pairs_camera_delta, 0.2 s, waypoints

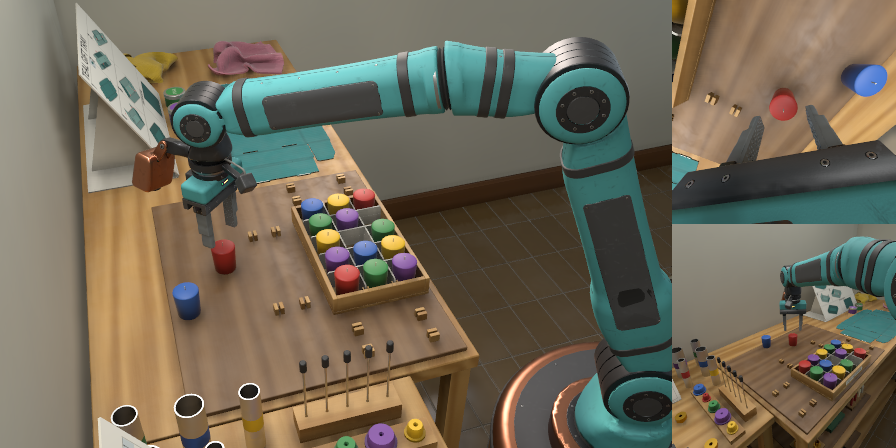R -201 10 1207, 1 80 60, -46 54 -71, 57. Camera 827, -1 -80 -60

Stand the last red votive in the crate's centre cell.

position x=+1 y=+21 z=+15
